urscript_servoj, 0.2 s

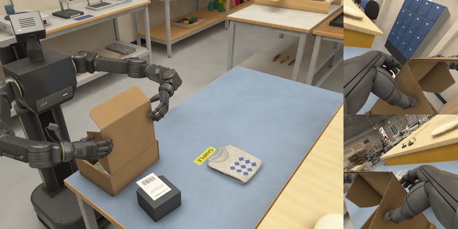R joints 86 31 -69 43 141 -67 6, 669 -133 256, -34 88 -35, 93 36 -1, 62, tips 13 2 105, 18 76 106, 3 77 105, -11 77 102, -23 78 90. L joints 85 32 -70 51 140 -59 11, 667 98 257, -32 -89 -34, -94 33 0, 63, tips 13 -1 104, 17 -77 106, 3 -77 105, -11 -77 102, -23 -78 91. Torso joints 617. Base. Camera 1403 -579 882, -56 62 -55, 76 65 -4
servoj([1.4973, 0.5487, -1.2071, 0.7583, 2.4636, -1.1665, 0.1090]) # right
rq_move(58) # right
set_thumb([0.013, 0.002, 0.105]) # right
set_index([0.018, 0.076, 0.106]) # right
set_middle([0.003, 0.077, 0.105]) # right
set_ring([-0.011, 0.077, 0.102]) # right
set_little([-0.023, 0.078, 0.090]) # right
servoj([1.4817, 0.5540, -1.2223, 0.8918, 2.4414, -1.0327, 0.1860]) # left
rq_move(55) # left
set_thumb([0.013, -0.001, 0.104]) # left
set_index([0.017, -0.077, 0.106]) # left
set_middle([0.003, -0.077, 0.105]) # left
set_ring([-0.011, -0.077, 0.102]) # left
set_little([-0.023, -0.078, 0.091]) # left
set_torso([0.617])
set_base([0.000, 0.000, 0.0000])

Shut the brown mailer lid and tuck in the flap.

servoj([1.4832, 0.5706, -1.1983, 0.8074, 2.4639, -1.1385, 0.1018]) # right
rq_move(61) # right
set_thumb([0.014, 0.003, 0.105]) # right
set_index([0.018, 0.077, 0.106]) # right
set_ring([-0.011, 0.078, 0.102]) # right
servoj([1.4699, 0.5808, -1.2177, 0.9505, 2.4344, -0.9918, 0.1854]) # left
rq_move(61) # left
set_thumb([0.015, -0.003, 0.104]) # left
set_index([0.017, -0.077, 0.105]) # left
set_ring([-0.011, -0.078, 0.102]) # left
